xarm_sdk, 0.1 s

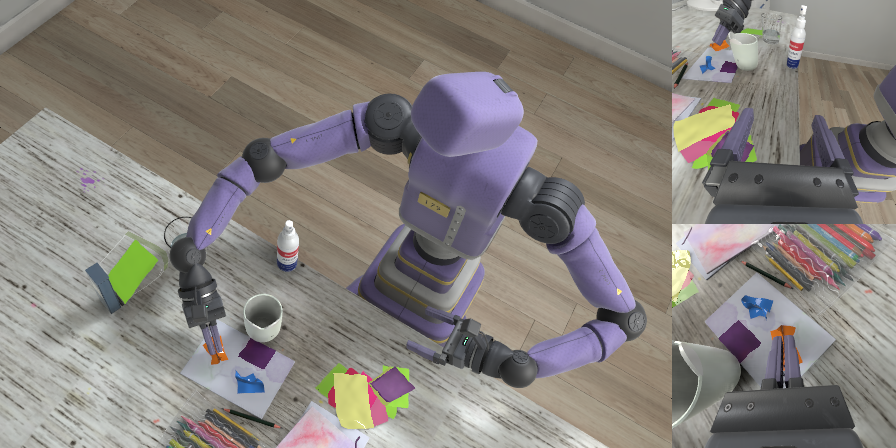R 513 -235 50, 44 62 -65, 81 -59 -1, 2. L 295 73 113, 3 -97 -26, -100 -3 0, 68. Camera 830 105 1214, -49 -22 -85, -53 84 9
right.set_servo_cartesian([513.4, -234.9, 49.7, -179.5, -49.6, 53.8])
right.set_gripper_position(22)
left.set_servo_cartesian([294.8, 73.5, 113.0, -179.7, -74.9, -88.4])
left.set_gripper_position(850)

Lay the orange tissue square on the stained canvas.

right.set_servo_cartesian([510.8, -229.3, 47.8, -179.9, -50.4, 57.7])
right.set_gripper_position(0)
left.set_servo_cartesian([294.9, 73.7, 112.9, -179.7, -74.9, -88.3])
